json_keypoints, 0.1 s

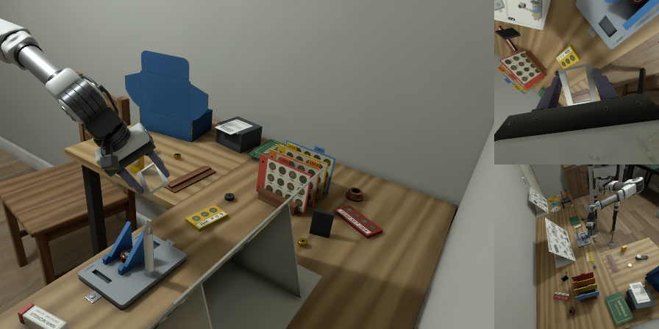R 770 -57 148, 54 -2 -84, -84 9 -54, 57. Base. Camera 598 -798 606, 42 77 -48, 89 -44 9
{"arm": {"points": [705.0, -55.1, 249.1, 801.7, -60.8, 168.6, 737.3, -53.9, 127.3]}, "base": [0.0, 0.0, 0.000]}

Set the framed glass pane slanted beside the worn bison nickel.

{"arm": {"points": [678.7, -102.9, 247.9, 760.5, -109.4, 154.2, 705.8, -80.9, 128.3]}, "base": [-0.1, 0.0, 0.000]}
